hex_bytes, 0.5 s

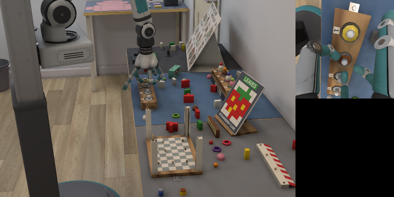R -22 709 1684, 0 100 0, 78 0 -62, 41, tips 0 -29 132, 107 -35 134, 16 23 132, -17 23 132, -109 -35 132. Base. Camera 756, -1 42 91, 100 3 0

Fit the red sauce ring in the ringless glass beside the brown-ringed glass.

6999F95C980C8165DCBD48008008008208017EA800800800800800800800800800800800800
